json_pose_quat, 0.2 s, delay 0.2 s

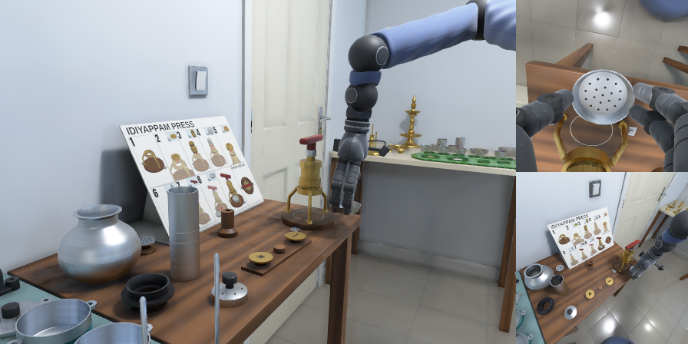R 553 -346 76, 8 2 -100, -19 98 0, 71, tips 0 -47 176, 15 47 178, -15 46 178. Base. Camera 183 575 355, 56 -80 -21, -82 -58 1
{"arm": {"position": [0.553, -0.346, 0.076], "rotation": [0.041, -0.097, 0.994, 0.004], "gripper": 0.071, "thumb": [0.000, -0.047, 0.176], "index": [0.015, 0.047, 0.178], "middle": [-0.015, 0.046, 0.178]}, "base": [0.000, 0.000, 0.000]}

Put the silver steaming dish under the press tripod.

{"arm": {"position": [0.554, -0.349, 0.067], "rotation": [0.042, -0.101, 0.994, -0.002], "gripper": 0.056, "thumb": [0.000, -0.037, 0.175], "index": [0.015, 0.038, 0.177], "middle": [-0.015, 0.039, 0.177]}, "base": [0.000, 0.000, -0.001]}
